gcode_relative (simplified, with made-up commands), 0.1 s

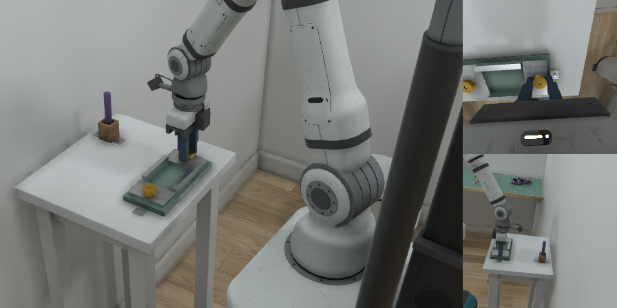R 446 -75 37, 0 0 -100, 13 -99 0, 28. Base. Camera -211 815 803, 43 -70 -57, -83 -55 5

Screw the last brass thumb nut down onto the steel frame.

G91 G1 X0.0 Y0.0 Z0.0 A0.0 B0.0 C0.0 S36.0
